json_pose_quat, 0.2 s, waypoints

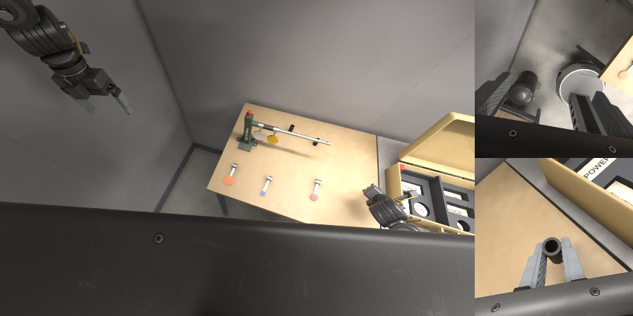R 374 -560 75, 58 -47 -67, -70 -70 -12, 21. L 465 416 389, 0 0 -100, 0 -100 0, 110. Camera 115 5 776, 47 3 -88, 7 -100 0
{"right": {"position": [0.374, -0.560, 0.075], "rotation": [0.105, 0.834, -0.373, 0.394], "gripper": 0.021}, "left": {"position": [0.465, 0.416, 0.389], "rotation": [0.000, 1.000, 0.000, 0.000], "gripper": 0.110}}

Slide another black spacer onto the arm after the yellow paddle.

{"right": {"position": [0.397, -0.540, 0.097], "rotation": [-0.010, 0.821, -0.420, 0.387], "gripper": 0.000}}
